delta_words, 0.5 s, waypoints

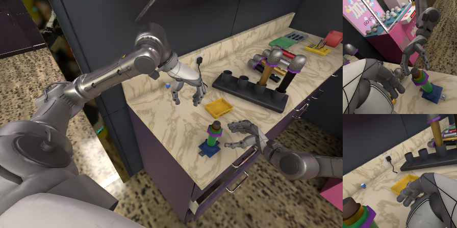R 230 539 388, -77 53 34, 40 -1 91, 75, tips 11 6 134, 25 96 136, 7 97 136, -11 96 132. L 54 401 432, -1 100 0, -100 -1 -5, 45, tips 14 -20 134, 25 -81 135, 6 -81 135, -11 -83 131. Base. Camera 639, 0 73 68, 100 0 0

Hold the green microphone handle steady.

R left 14 near 27 tipaway 5 cw 6 tipleft 11 close 1t500500500i500501500m500501500 L right 102 down 25 near 40 cw 24 tipright 1 close 1t500499500i500500500m500500500r500500500 B500500500
